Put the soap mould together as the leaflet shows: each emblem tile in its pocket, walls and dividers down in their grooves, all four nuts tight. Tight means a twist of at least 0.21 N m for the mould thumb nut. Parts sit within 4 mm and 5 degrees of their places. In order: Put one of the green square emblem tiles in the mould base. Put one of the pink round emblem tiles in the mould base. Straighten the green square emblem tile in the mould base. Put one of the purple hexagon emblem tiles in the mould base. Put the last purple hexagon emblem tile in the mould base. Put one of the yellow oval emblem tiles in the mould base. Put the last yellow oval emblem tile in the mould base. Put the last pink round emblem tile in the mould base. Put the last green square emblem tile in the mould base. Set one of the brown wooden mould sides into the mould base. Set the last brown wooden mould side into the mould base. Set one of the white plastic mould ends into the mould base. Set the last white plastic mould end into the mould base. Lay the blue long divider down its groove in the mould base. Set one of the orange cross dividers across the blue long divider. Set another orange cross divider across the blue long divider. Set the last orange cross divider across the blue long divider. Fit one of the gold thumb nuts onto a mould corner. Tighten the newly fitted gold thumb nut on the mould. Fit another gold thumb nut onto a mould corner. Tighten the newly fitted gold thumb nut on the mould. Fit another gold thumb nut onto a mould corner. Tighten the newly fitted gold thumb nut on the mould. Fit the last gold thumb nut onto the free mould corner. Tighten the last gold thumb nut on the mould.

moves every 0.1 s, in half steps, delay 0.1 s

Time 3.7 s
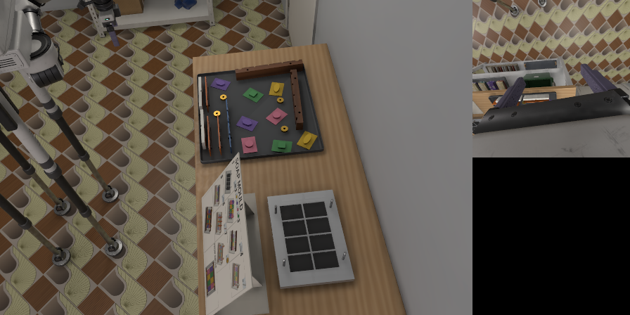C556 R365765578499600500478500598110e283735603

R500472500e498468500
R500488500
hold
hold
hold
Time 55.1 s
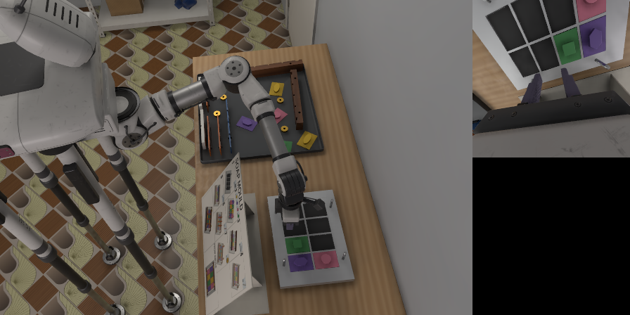C556 R520812401500600500497500400039e484724479

R471500609500512502500
R471500609500512502500
R469500608502512500500e435494580
R469500606502512500500e430494577
R471502607500512502500
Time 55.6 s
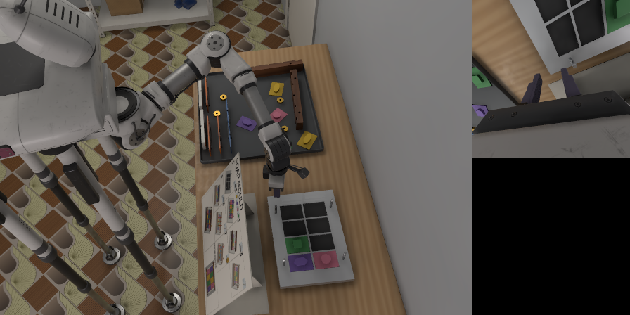C556 R513812427500600500486500401039e468721503

R471500609500512500500
R471500609502512500500
R471500607502512500500
R469500606502512500500
R469500608500512500500
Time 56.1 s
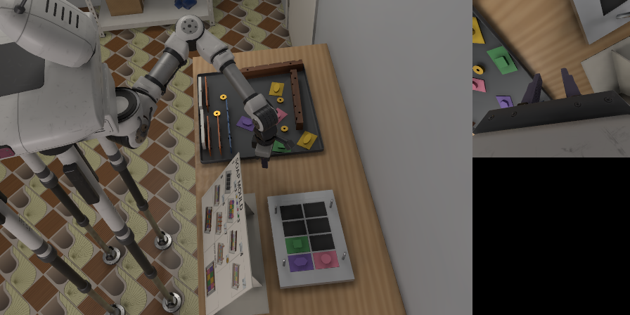C556 R505812456500600500475500403039e447719520

R471500609500512502500
R471502609502512502500
R469502608502512500500
R469500606500512500500
R470500604500510500500
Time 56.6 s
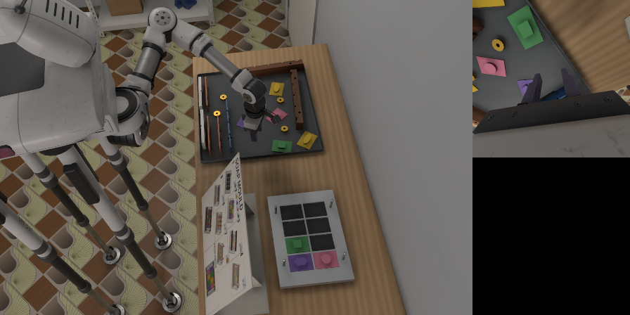C556 R496812488500600500463500407039e424718529

R473504597502510500500
R477512583502510500500
R482526566500508500500
R487544549500504500500
R493556531502502500500
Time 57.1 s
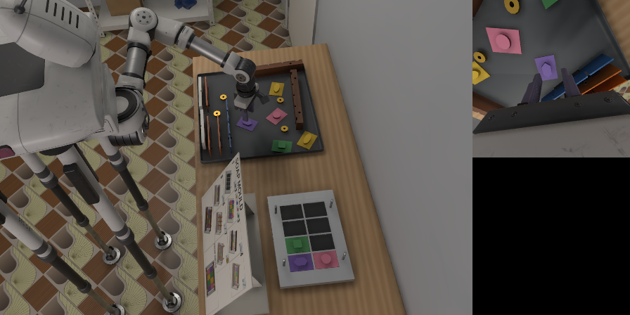C556 R490815511500600499455500411039e409720533

R497558516502502500500
R499548506
R500530500
R500514500
hold
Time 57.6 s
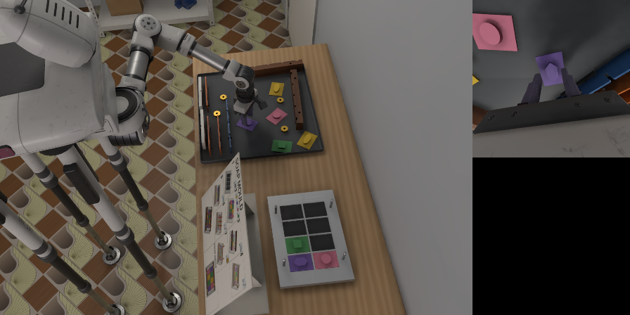C556 R489827516500600500453500412039e410727534

hold
hold
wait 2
R496510499500502500500
R494520499500504500500
R496520499
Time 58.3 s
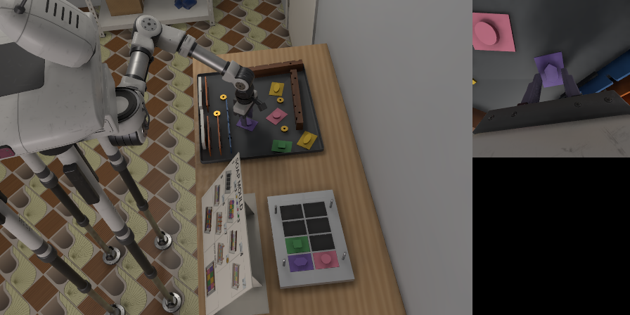C556 R488829516500600500453500412039e410728534

R500514502
hold
R500502500
R500500498500500500479
hold
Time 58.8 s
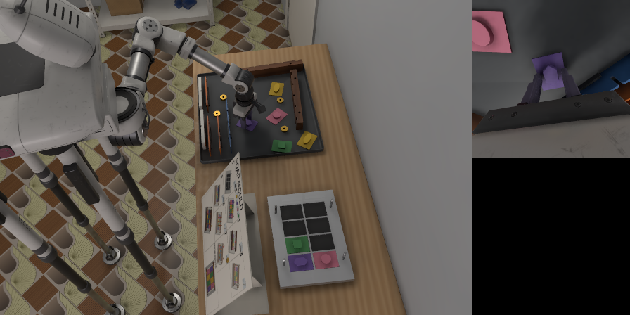C556 R488832516500600500452500412039e410730534

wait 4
R500500500500500500492
hold
hold
R500494500
R500484500
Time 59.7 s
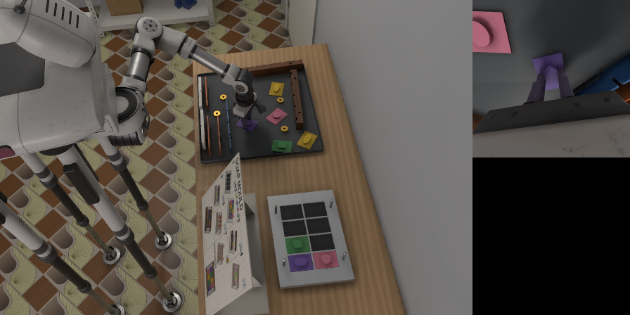C556 R488832516500600500452500412025e410730534

R500462500
R500442500
R503426492500498500500
R509424481
R520438465498494500500
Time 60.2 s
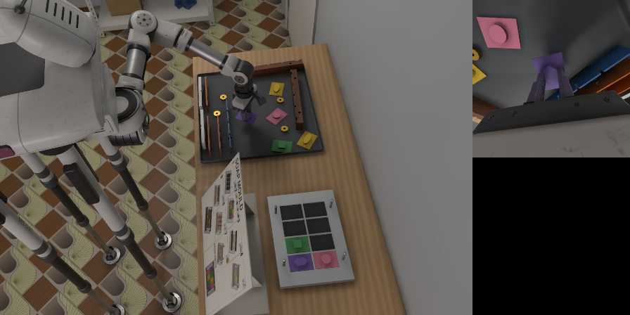C556 R488818515500600500453500412025e408723533

R532458447498490500500
R543478426500488502500
R550492413500486502500
R555498408500484500500
R555500406500484498500
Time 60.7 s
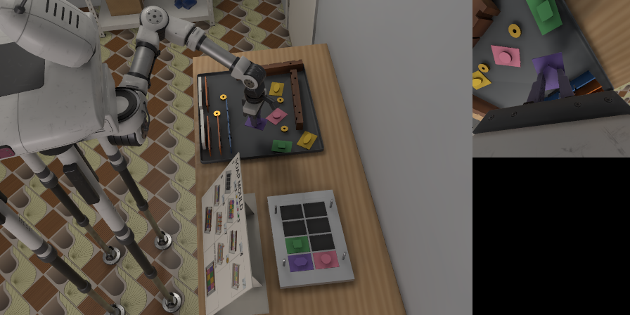C556 R497810499499600500460500408025e419717530

R555500406498484498500
R555500406498484500500
R555500406500484500500
R555500406500484500500
R553500406500484500500
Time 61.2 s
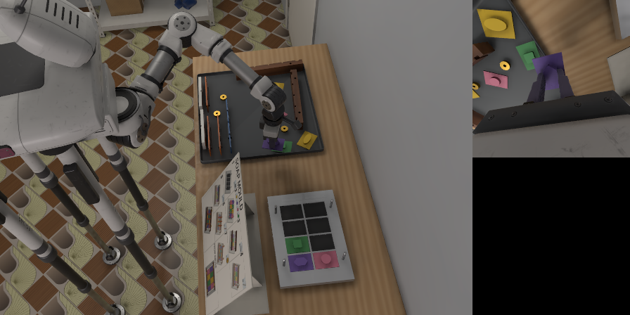C556 R513810472499600500476500403025e443718522

R553498406498486500500
R555498406498486498500
R555500406500484498500
R553500406500484500500
R553500406500484500500
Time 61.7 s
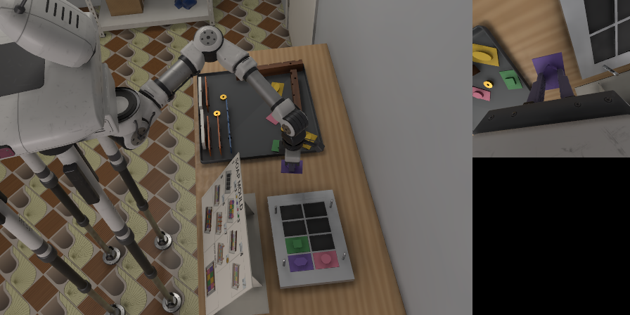C556 R528810446499600500491500400025e464721507

R553498408500484498500
R550498411500486498500
R544500422498488500500
R538502436498488500500
R529508452500492498500
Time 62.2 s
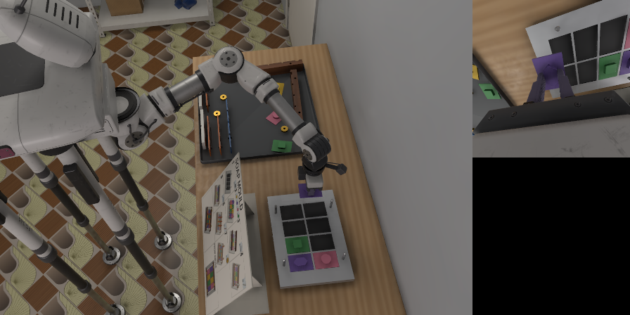C556 R541810424499600500504500400025e480725488

R520518467500494498500
R511536482
R506552491
R503558496
R502554500
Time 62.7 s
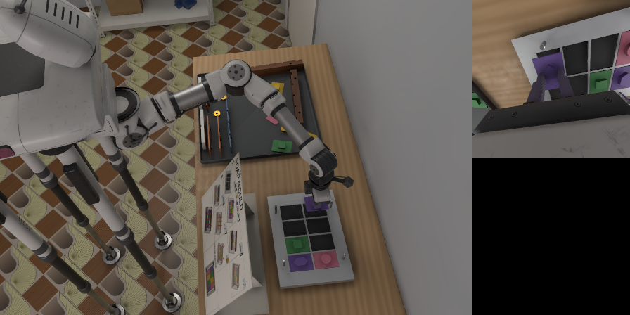C556 R545819417499600500508500400025e485731479

R500536502
R500518500
R500508500
hold
hold
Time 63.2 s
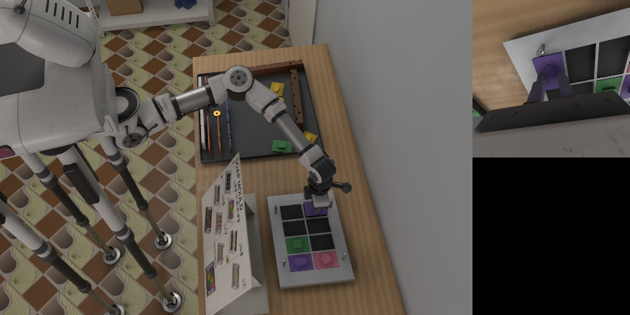C556 R545826417500600500508500400025e486736478

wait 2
R498502500
R496506497500500502500
R498510498
R500512500
R500510500
R500508500
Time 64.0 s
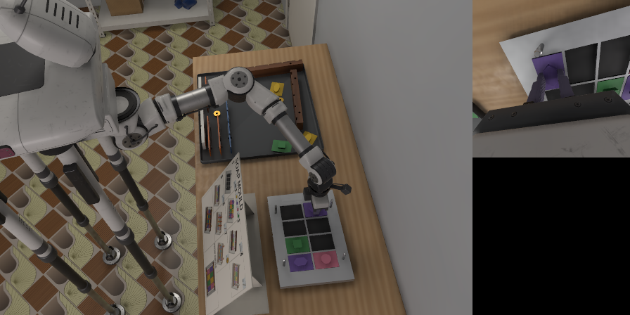C556 R544828417499600500508500400025e486737478

hold
hold
R500502500500500500514
R500502500500500500510
hold
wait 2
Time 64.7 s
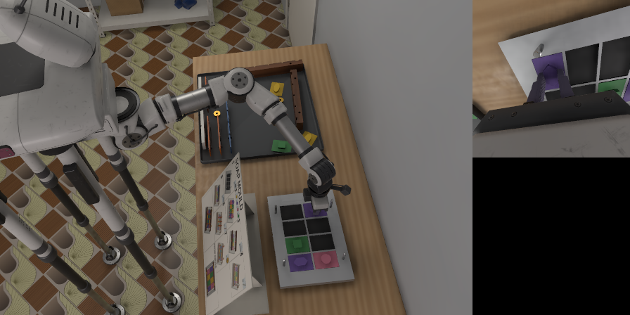C556 R544829417499600500508501400025e487737478

hold
R500496500
R500488500
R500472500
R498450500
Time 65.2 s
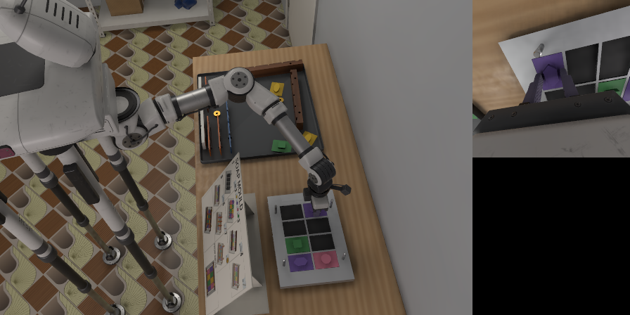C556 R544828417499600500508500400035e486737478

R500436502500498500500
R501436508500496500500
R500450522500492500505
R499470540500486500500
R501488563500478502500
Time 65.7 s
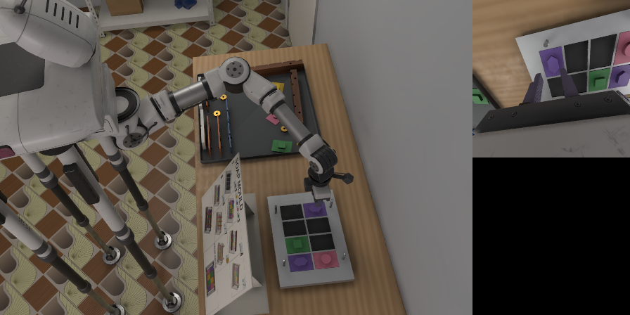C556 R544814419500600500511500401035e484728481

R504496584500470502500
R503500600500464500504
R500500606500462500497
R501500608500462500500
R502500606500462500500
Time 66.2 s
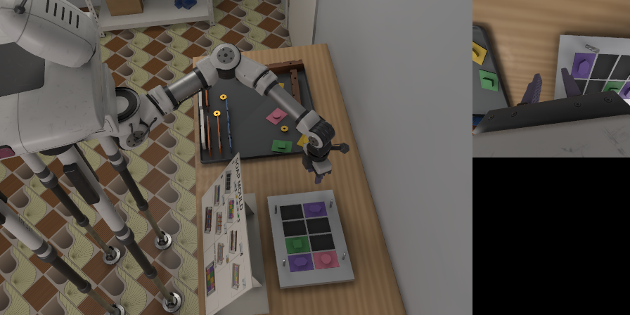C556 R545812442499600500539500408040e476726494

R501502608502462500500
R503500608502462500500
R504500606500462498500
R502500604500464498500
R500504595500466500500
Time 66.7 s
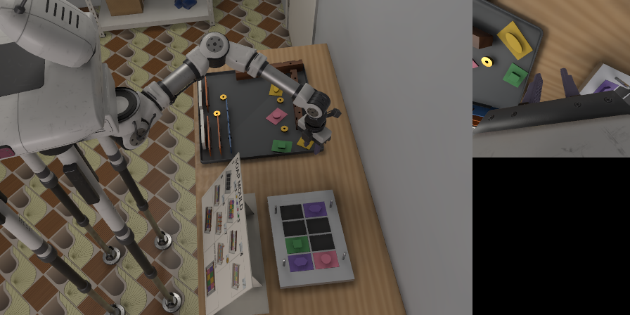C556 R546812470500600500569500427037e467725506

R500510583500470500500
R500526567500476500500
R502544549500484500500
R501556531502490500500
R501558516502494500500
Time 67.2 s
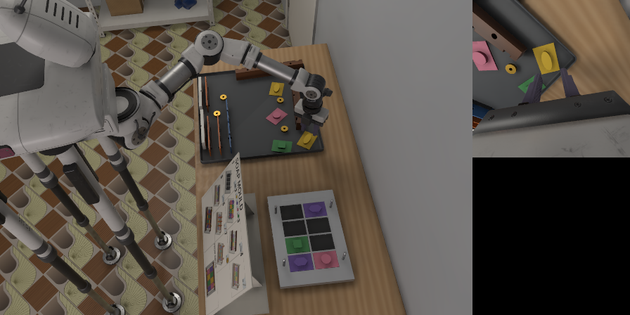C556 R546817490500600499584500447037e463729511

R501548506
R500530502
R500514500
hold
hold
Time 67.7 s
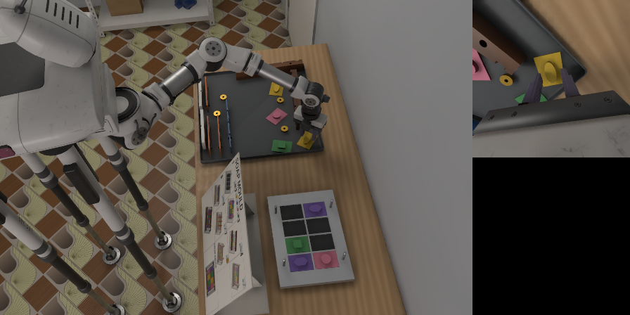C556 R546828493499600500586501449037e464735511

R500500498
hold
hold
hold
R498510500
R496520499498500498500
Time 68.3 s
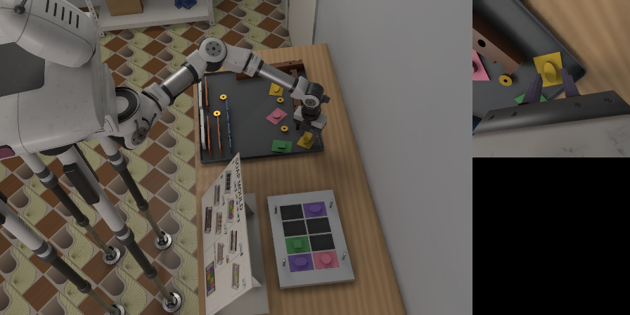C556 R546828493500600500586501449037e464735511

R498522500
R500516500
R500508500
hold
R500500500500500500479
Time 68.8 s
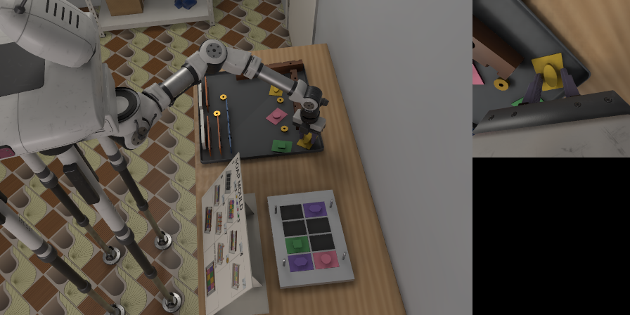C556 R545832492500600500586499449037e464737511

R500500500
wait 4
R500500500500500500492
hold
hold
R500494500
R500482500
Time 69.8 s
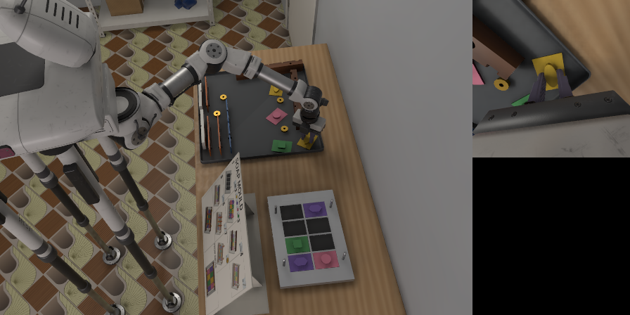C556 R545832492500600499586499449023e464737511

R500460500
R498438498
R500424490500504500500
R500424480500506500500
R501438458500510502500
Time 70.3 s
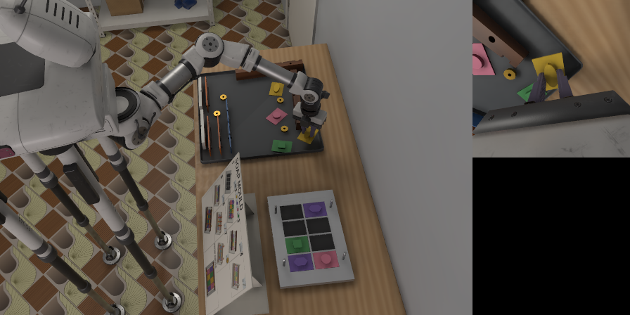C556 R545820492501600500585499448023e462730512

R501458435500516502500
R501478411500524500500
R501492399500526500500
R503500391500528500500
R503500389500528500500
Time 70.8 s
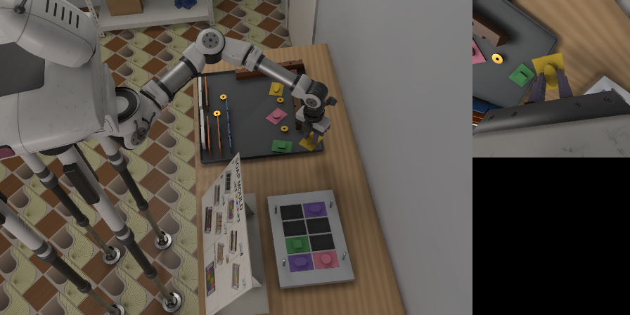C556 R545810473500600500575500434023e466723507

R503500389500528500500
R501500389500528500500
R501500389500528500500
R501500389500528500500
R503500389500528500500
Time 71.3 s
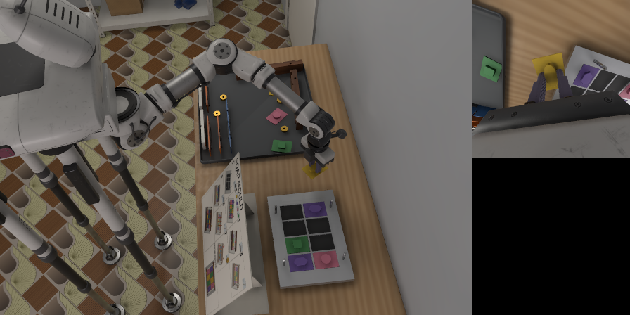C556 R546810443500600500555500417023e476724494

R503500389500530500500
R501500389500530500500
R501500391500528500500
R503500391500526500500
R502500395500526500500
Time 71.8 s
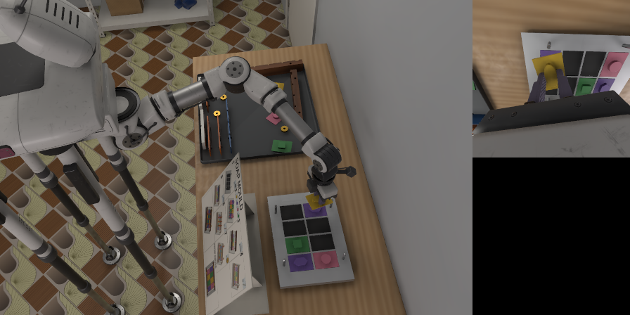C556 R546810413500600500531501405023e486727476

R500500407500524500500
R502500421498520500500
R500508441498516500500
R501518460500512500500
R502536476
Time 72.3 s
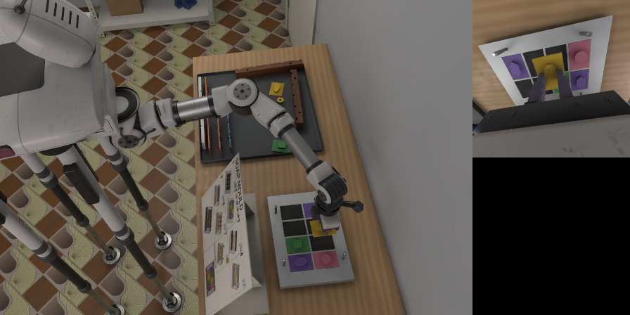C556 R547810391499600500512500401023e491731458

R500552488500502500500
R501558496
R502554500
R500538502
R498522500
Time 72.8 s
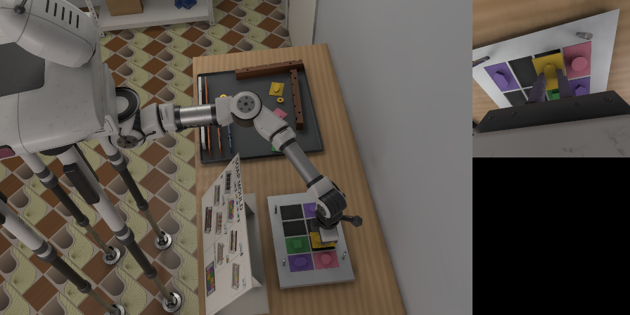C556 R547823387499600500508500400023e492738454

R500508500
hold
hold
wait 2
R500502500
R502506500
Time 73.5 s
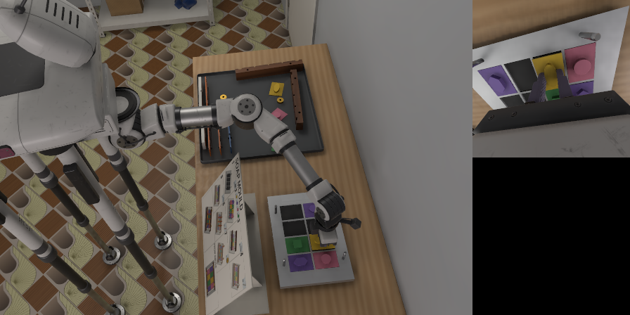C556 R547826387499600500508500400023e492740453

R502510500
R500512500
R500510500
R500508500
hold
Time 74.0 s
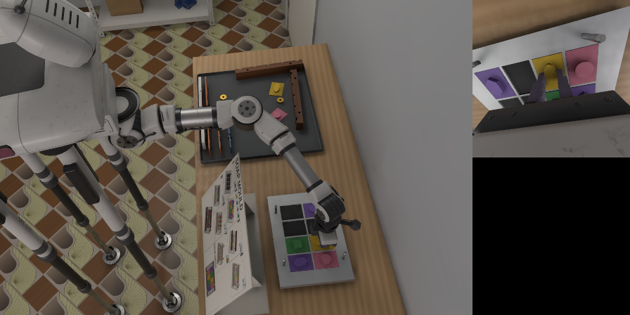C556 R547829387499600500508500400023e492741453

hold
R500502500502500500514
R500502500502500500510
hold
hold
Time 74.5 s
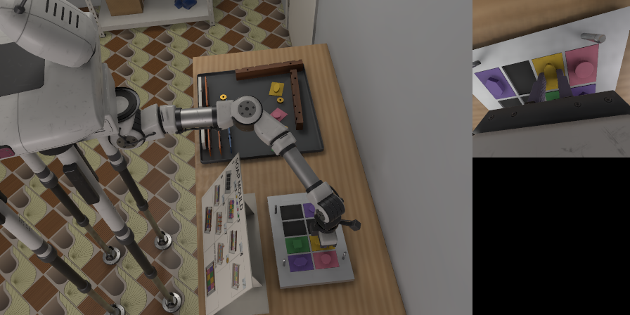C556 R547829387500600501508501400024e492741453

R500502500
hold
R500496500
R500488500
R500470500
R500448500
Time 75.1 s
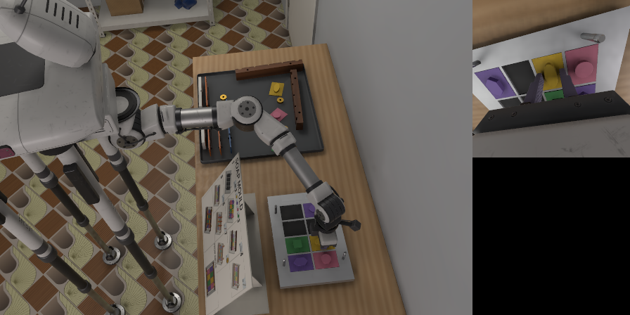C556 R547828387499600501508501400033e492741453

R499436504
R497434508500498500500
R496450522500494502504
R493470541500490502500
R491488565500486500500
